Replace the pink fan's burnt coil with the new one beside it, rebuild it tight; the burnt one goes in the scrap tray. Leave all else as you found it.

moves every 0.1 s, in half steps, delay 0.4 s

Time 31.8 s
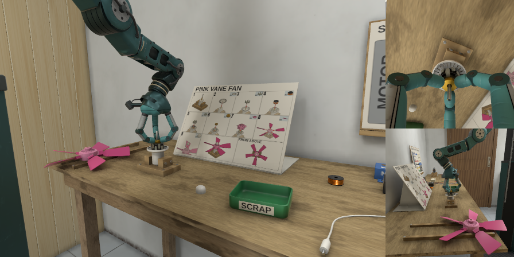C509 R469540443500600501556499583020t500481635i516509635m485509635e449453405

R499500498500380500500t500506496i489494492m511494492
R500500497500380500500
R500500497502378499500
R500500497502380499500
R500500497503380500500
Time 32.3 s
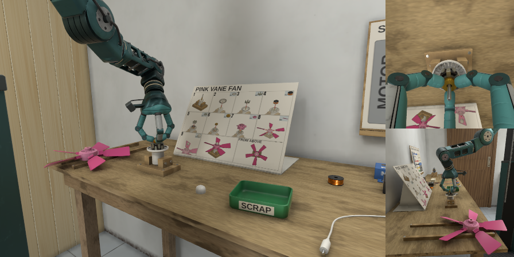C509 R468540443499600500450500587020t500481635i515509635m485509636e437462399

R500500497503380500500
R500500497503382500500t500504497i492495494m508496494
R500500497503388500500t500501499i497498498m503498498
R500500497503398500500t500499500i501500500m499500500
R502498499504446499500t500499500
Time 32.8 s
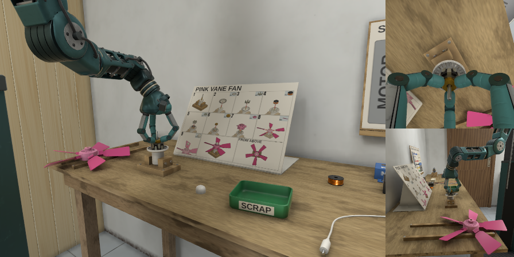C509 R468540442499600499400499493020t500481635i515509635m485509635e429473380

R500498500504522499500t500498500i502501500m499501500
R498500501503578500500t500498500i503502500m499501500
R500500503501604502500t500494500i506503500m495503499
R501500502500616500500t500494501i506503501m494503500
R502500503500620500500t500496501
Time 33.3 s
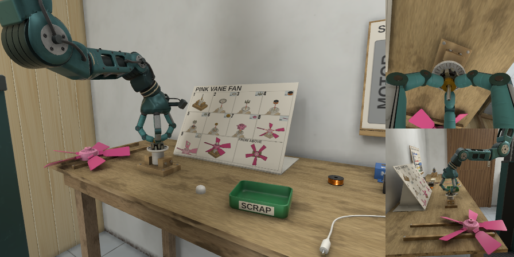C509 R469540442500600499420500440023t500479635i516509635m483510636e427475372

R501500504500620500500t500499501
R500498503500620500500
R500498500500620500500
R500498500498622501500
R500500500498620501500
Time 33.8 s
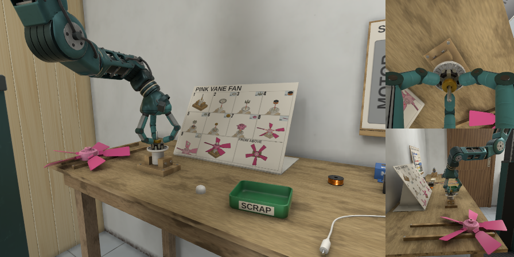C509 R469540442499600500408499540037t500473636i522513636m477513636e431469388

R503500500498620501500
R503498500500620500500
R502498499500620500500
R500500497500620500500
R500498500501620502500
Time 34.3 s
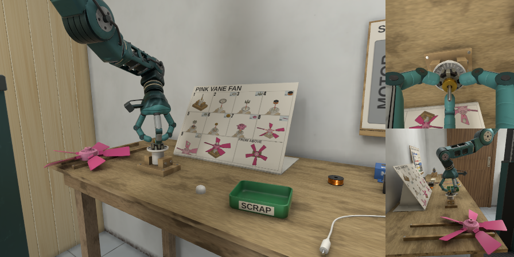C509 R468540442500600500497500600037t500473636i523513636m477513636e443456405

R499500498501620502500
R502500499501620502500
R500502500500620500500
R499500498500620500500
R499500498502620499500
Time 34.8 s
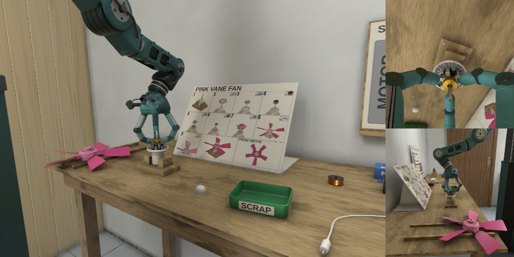C509 R469540442501600500589500546037t500473636i523513636m477513636e450457400

R499500498502620499500
R499500498503618500500t500504500i498499500m502499500
R499500498502620499500t500506500i496498500m504498500
R499502498500618500500
R498502501500608500500t500504500i496498500m504498500
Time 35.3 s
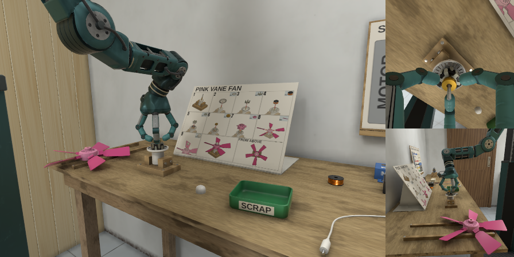C509 R469540442501600499580499440037t500473636i523513636m477513636e442470381

R498500501502600499500t500503500i496498500m504498500
R498500501502576499500t500497500m504498500
R500500500502536499500t500500498i497498498m503499498
R500500500t500508494i489494492m510494492
Rt500516490i481489484m518489484
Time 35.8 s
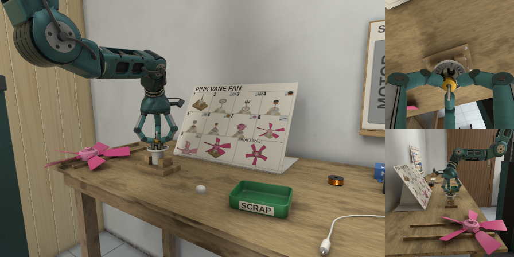C509 R469540442500600499488499401025t500480637i518510636m482511636e430475370

R498500501500500500500t500515490i480489483m520488483
Rt500513492i482490485m518490485
hold
R500500500498478501500t500513491
R500500500498442501500t500512492m517490486
R500498500500412500500i484491487m517491487
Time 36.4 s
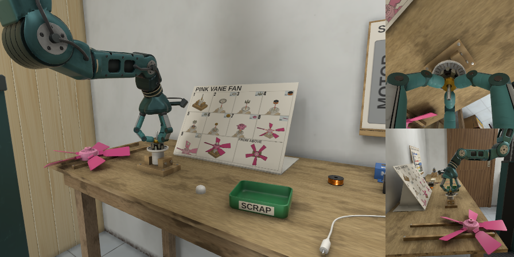C509 R469540442500600500472500404020t500481634i515509635m484509635e429476369

R499498498500394500500t500511493m516491487
R499498498500384500500
R499500498500380500500i485492488m515492488
R499500498500380500500t500510494
R499500498500380500500m514492489
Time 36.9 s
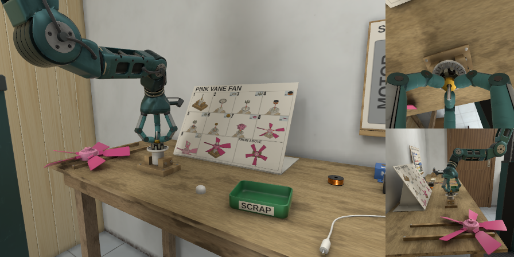C509 R469539442500600500530500405020t500481634i515509635m484509635e434474373

R499500498498380501500i486492489
R499500498497380500500
R499500498500380500500
R499500498500380500500
R499500498500380500500
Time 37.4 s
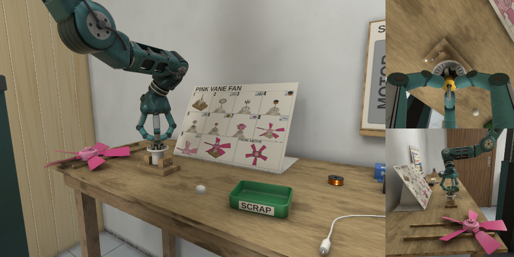C509 R469539442500600500599500485020t500481634i515509635m484509635e447464389

R499500498500380500500
R500500497500380500500
R500500497499380498500
R500500497499380498500
R500500497500380500500
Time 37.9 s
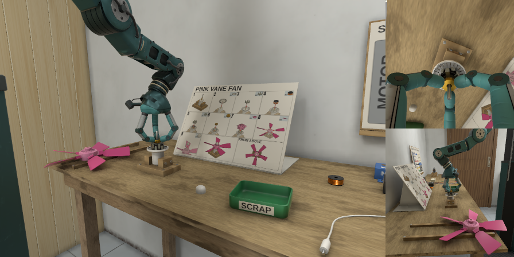C509 R469539443500600501556499583020t500481634i515509635m484509635e449453405

R500500497500380500500
R500500497502380499500
R502500499502380499500
R502500499502380499500
R502500499503380500500
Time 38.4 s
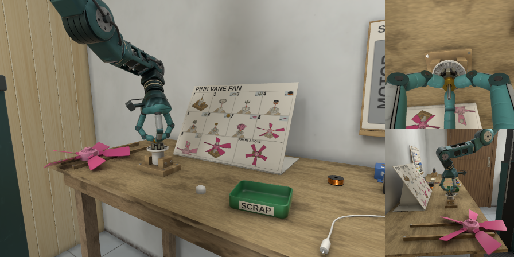C509 R468539442499600500450500586020t500481635i515509635m484509635e437462399

R502500499503378500500
R502500499503380500500t500507496i489495492m511495493
R502500499503390500500t500502499i496498498m504498498
R500500500503398500500t500499500i501500500m499500500
R500500500503446500500t500498500i501501500
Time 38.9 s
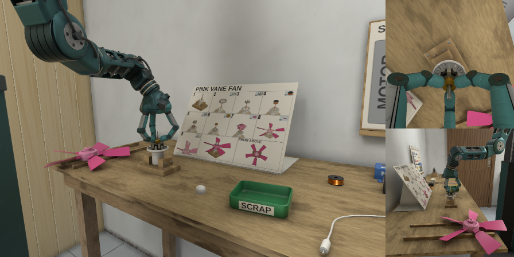C509 R468539442499600499400499492020t500481634i515509635m484509635e429473380

R500502500503522500500t500498500i502501500m498501500
R500502500503578500500t500498500i503501500m498501500
R500500503502604499500t500495500i506503500m495503500
R501498504502616499500t500494501i506503501m494503501
R501498504500620500500t500496501
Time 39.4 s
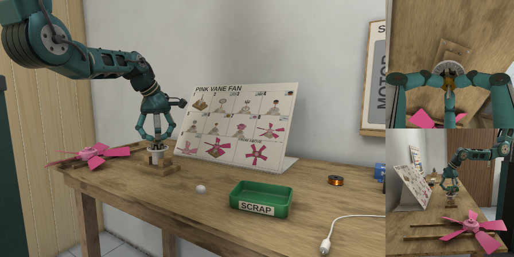C509 R469539442500600499420499440023t500479635i516509635m483510635e427475372

R500500503500620500500t500499501m498501501
R501500502500620500500t500500501
R501498502500622500500
R501498502500620500500
R501498502498620501500
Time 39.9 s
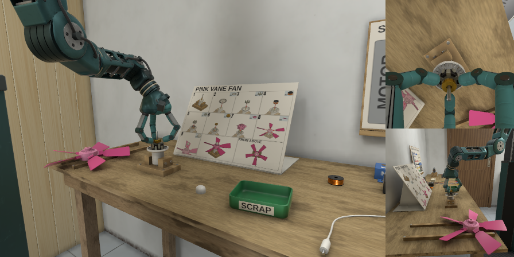C509 R468540442500600500408500540036t500473636i522513636m477513636e431469388

R500498500498620501500
R501498502500620500500
R502500499500620500500
R502500499501620502500
R502500499501620502500
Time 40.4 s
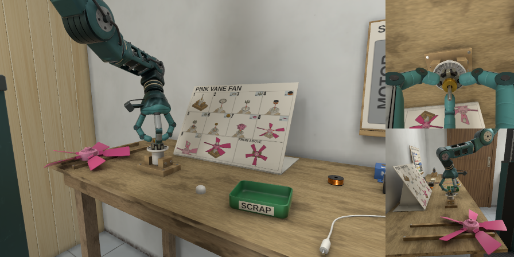C509 R468539442500600500497500600036t500473636i522513636m477513636e442456404

R502500499500620500500
R500500500500618500500
R499500498503618500500
R499500498503620500500
R499500498500622500500
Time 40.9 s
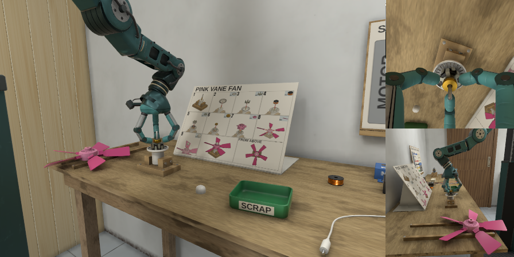C509 R469539442501600500589500546036t500473636i522513636m477513636e450456400

R499500498500620500500
R499500498500620500500t500503500i498499500m502499500
R499500498502620499500t500505500i496498500m504498500
R499502498502618499500t500505500m504498500
R499502498502610499500t500504500i496498500m504498500
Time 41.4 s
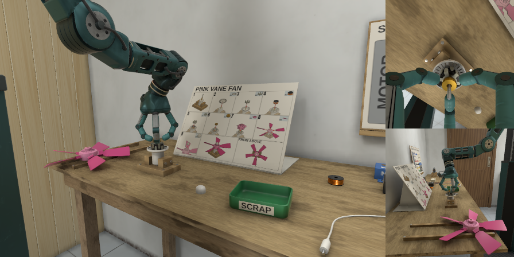C509 R469539442501600499580499440036t500473636i522513636m477513636e442470381

R498500501502600499500t500503500i496498500m504498500
R498500501502574499500t500498500i500500501m501500500
R498500501500536500500t500503497i494496496m506496496
R500500500500510500500t500513492i483490488m517490488
Rt500518488i478487481m522487482
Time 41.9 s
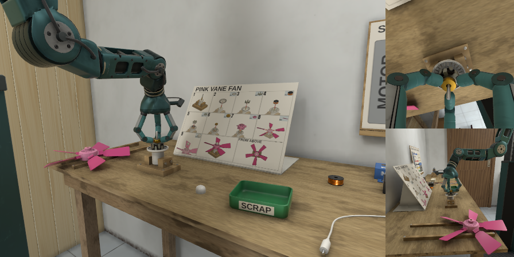C509 R469539442500600500488500401025t500479637i518510636m482511636e430475370

Rt500514491i481489484m519489485
R500500500500478500500t500512493i484491487m516491488
R500500500498440501500t500509494i487492490m513493490
R500500500498412501500t500508495i488493491m512493492
R500500500500394500500
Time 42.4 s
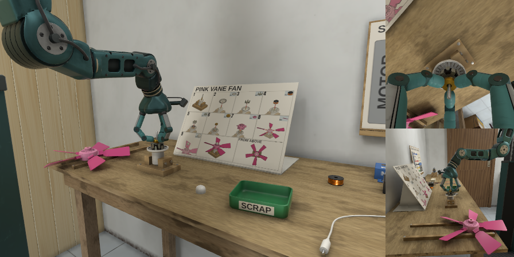C509 R469539442500600500472500404020t500481635i515509635m484509635e429476369

R500500500500384500500m512493491
R500500500500380500500i487493490m513493490
R500500500500380500500t500509495
R500500500500380500500m513493491
R500500500500380500500t500508495i487493491m512493491
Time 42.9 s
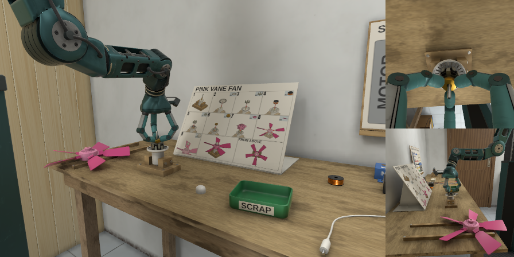C509 R469539442500600500550500413020t500481635i515509635m485509635e437473376

R499500498500380500500i488493491
R499500498498380501500
R499500498498380501500t500508496m512494492
R499500498500380500500
R499500498500380500500i488494491
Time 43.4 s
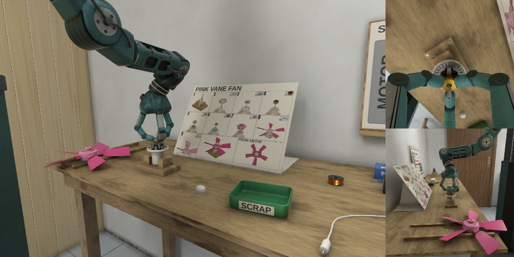C509 R469539442501600501600499508020t500481635i515509636m485509635e448462392

R499502498500380500500
R499502498500380500500
R499502498499380498500
R499502498500380497500t500507496i489494492m511494492
R500502497502380499500i489494492m511495492
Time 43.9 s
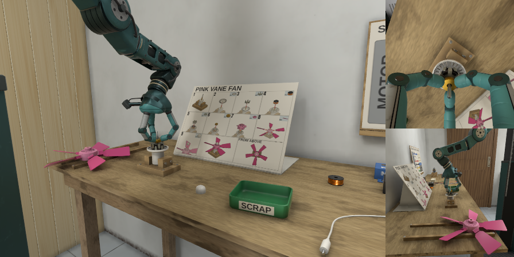C509 R469539443499600501536500593020t500481635i515509636m485509635e447453406

R500502497500380500500i489494492m511495492
R500502497500380500500i489494492m511495492
R500502497503380500500i489494492m511495492
R500502497503380500500
R500502497503378500500
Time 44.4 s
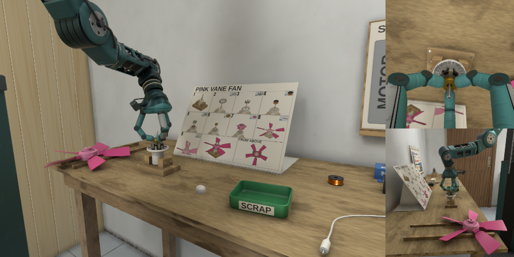C509 R468539443499600499432500573020t500481635i515509636m485509635e435464396

R500502497503380500500t500505497i491496494m509496494
R500502497503390500500t500502499i497498498m503498498
R500502497503398500500t500499500i501500500m499500500
R502502499504446499500t500499500i501501500
R500502500504524499500t500498500i502501500m498501500
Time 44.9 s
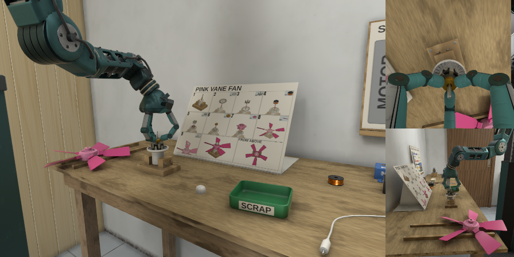C509 R468539442499600498404499471020t500481635i515509636m485509635e428474377

R498502501501582502500t500497500i503502500m498501500
R500500503501606502500t500494500i506504500m495503500
R501498504502616499500t500494501i506503501m494504501
R501498504502618499500t500496501
R500498503500618500500t500499501m498501501
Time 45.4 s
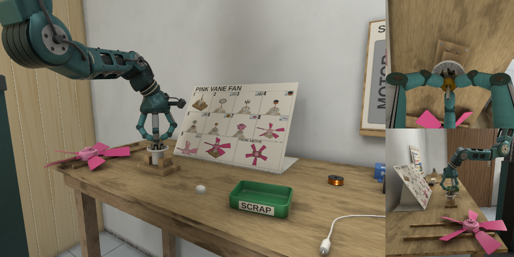C509 R468539442499600499410499456025t500478635i517510635m482510635e428475374

R501500502500618500500
R501500502498618501500
R501498502498618501500
R501498502500618500500
R502500499500618500500
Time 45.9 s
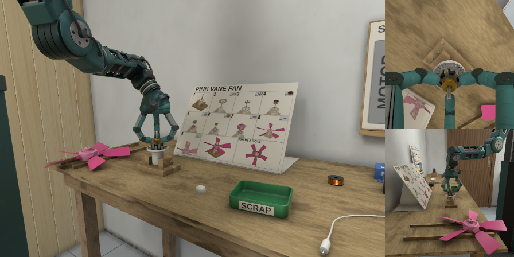C509 R468539442500600501420499559037t500473636i523513636m477513636e433467392

R502500499498618501500
R502498499498618501500
R502498499500618500500
R500500500500618500500
R500500500501618502500
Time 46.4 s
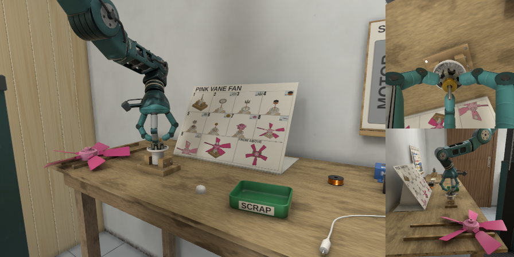C509 R468539442500600500517500599037t500473636i523513636m477513636e445454406

R500500500503618500500
R500500497502618499500t500504500i497498500m503498500
R499500498500618500500t500506500i496498500m504498500
R499500498501618502500i496498500m504497500
R499502498501618502500t500504500i496498500m504497500
